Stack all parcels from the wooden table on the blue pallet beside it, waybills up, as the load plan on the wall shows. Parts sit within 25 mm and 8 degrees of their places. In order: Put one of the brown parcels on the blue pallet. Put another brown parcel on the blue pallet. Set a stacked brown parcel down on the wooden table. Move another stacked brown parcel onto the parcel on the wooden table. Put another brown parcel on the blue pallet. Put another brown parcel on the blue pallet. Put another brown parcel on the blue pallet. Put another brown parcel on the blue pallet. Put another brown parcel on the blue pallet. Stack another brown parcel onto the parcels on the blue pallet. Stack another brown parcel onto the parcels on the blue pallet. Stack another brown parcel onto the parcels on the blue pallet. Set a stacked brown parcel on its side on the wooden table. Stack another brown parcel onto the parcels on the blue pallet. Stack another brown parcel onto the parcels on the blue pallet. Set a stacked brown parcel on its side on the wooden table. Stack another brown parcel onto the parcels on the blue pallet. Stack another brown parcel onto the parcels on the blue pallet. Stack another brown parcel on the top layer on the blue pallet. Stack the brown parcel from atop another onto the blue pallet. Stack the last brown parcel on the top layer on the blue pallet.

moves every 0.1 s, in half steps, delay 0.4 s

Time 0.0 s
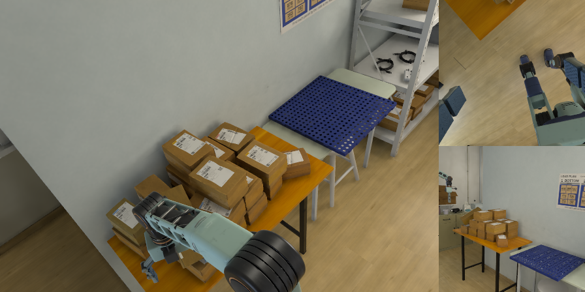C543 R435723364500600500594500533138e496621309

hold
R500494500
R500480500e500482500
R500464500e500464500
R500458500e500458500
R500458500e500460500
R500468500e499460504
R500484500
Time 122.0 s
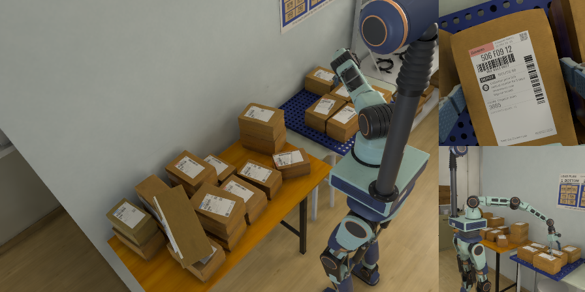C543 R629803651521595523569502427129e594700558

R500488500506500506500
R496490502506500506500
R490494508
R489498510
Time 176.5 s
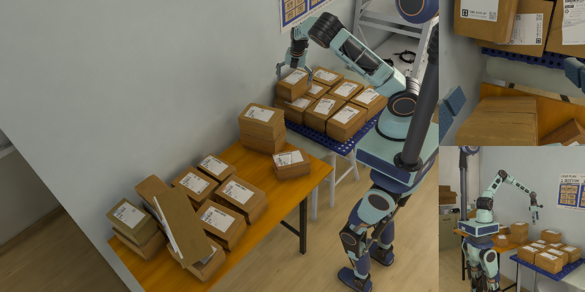C543 R549751614493598519593514466138e565643525

R484472399491464492500
R482474398491466492500
R481476397492466493500
R477480395492466493500
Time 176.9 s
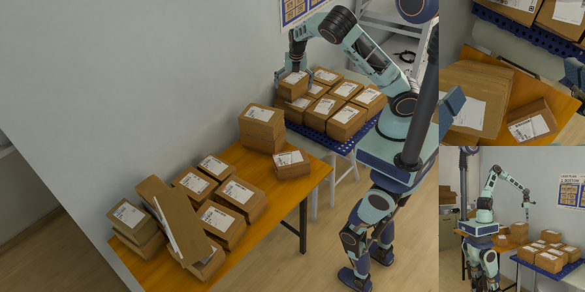C543 R546745592493599512599508493138e570633512

R473488399494470494500e523484456
R467498400494472494500
R463506400494474494500
R459514403496476495500
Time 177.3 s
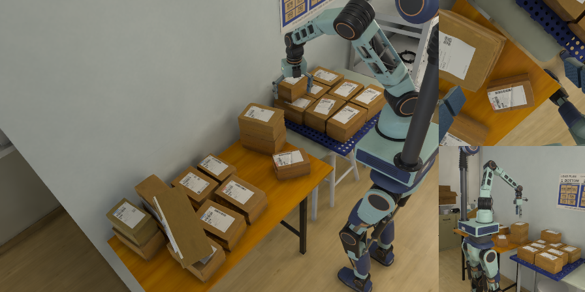C543 R542739569496600505598503519138e579624500

R453522404497478498500
R452530410498482499500
R449536416498486499500e476520465
R447542416497486501500e468526463
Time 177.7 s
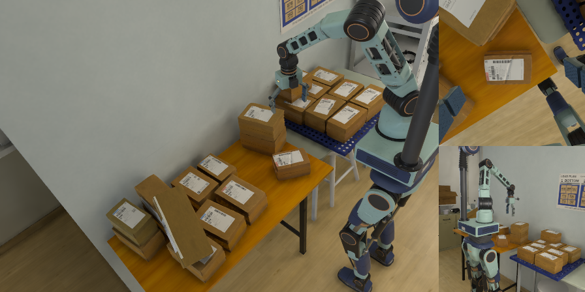C543 R534739547499600501592500540138e583621491

R446544418499486502500
R446542421499488502500
R446542421499488502500
R446542421499488502500
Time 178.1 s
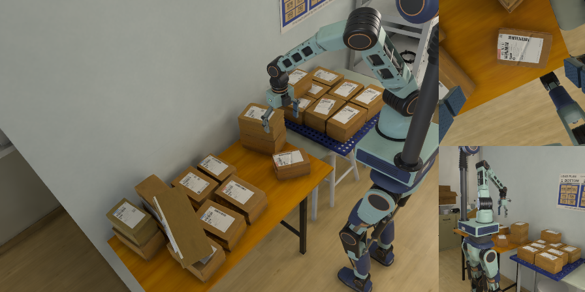C543 R523746528501600501586499551138e580624484

R446544421499486502500
R446544421499486502500
R445544420499488502500e469548462
R446544418499488502500
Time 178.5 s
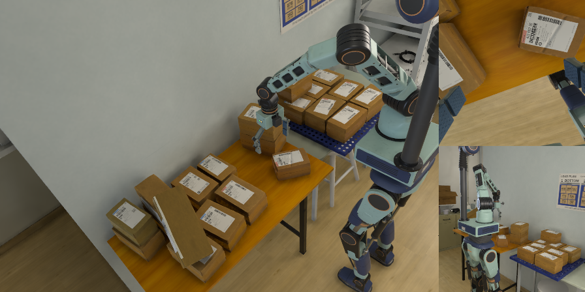C543 R511756510500600500580499560138e573631476

R447544419499486502500
R449540425499488502500
R451538428499488502500
R463530444499490502500
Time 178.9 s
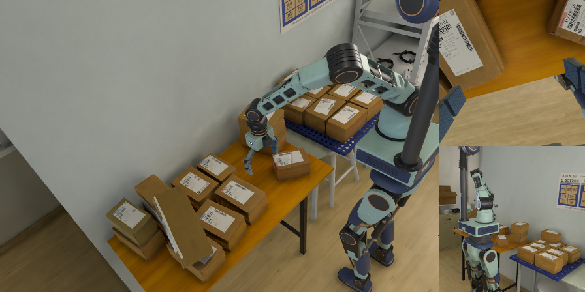C543 R499766492500600500574499567138e565641468

R475520463499494502500
R488510484
R497502498
hold
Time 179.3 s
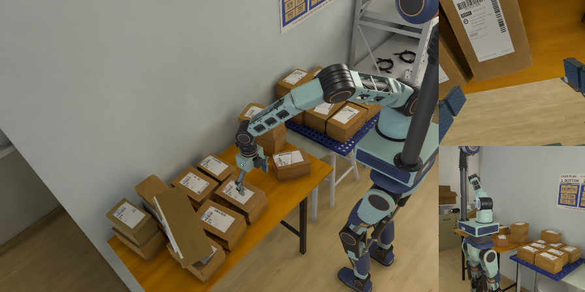C543 R488775476501600500567499574138e559653462

hold
R490512510501500498500
R476524521504500498500
R460540534507500495500
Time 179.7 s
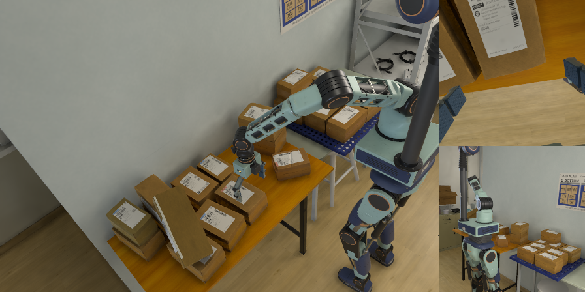C543 R486777472500600500566500575138e557656460

R451550541508500493500
R454554540506500494500e458584522
R466550531505498496500
R480548519
